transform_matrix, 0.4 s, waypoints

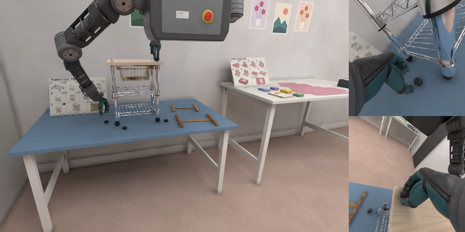R 428 18 444, 0 0 -100, -93 38 0, 22, tips 15 26 124, 23 63 125, 5 63 125, -10 43 55. L 510 378 80, 1 -1 -100, -87 50 -1, 43, tips 15 -18 124, 23 -76 125, 6 -75 125, -10 -40 66. Base. Camera -856 325 529, 89 -30 -34, -31 -95 2
right matrix: -0.378 -0.926 0.002 0.428 -0.926 0.378 -0.003 0.018 0.002 -0.003 -1.000 0.444; gripper: 0.022; thumb: 0.015 0.026 0.124; index: 0.023 0.063 0.125; middle: 0.005 0.063 0.125; ring: -0.010 0.043 0.055
left matrix: -0.501 -0.866 0.005 0.510 -0.866 0.501 -0.010 0.378 0.006 -0.010 -1.000 0.080; gripper: 0.043; thumb: 0.015 -0.018 0.124; index: 0.023 -0.076 0.125; middle: 0.006 -0.075 0.125; ring: -0.010 -0.040 0.066
base: 0.000 0.000 0.000

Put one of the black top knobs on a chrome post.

right matrix: -0.377 -0.926 0.002 0.428 -0.926 0.377 -0.003 0.019 0.002 -0.003 -1.000 0.442; gripper: 0.007; thumb: 0.015 0.043 0.119; index: 0.022 0.054 0.123; middle: 0.006 0.056 0.122
left index: 0.023 -0.075 0.125; middle: 0.006 -0.076 0.125
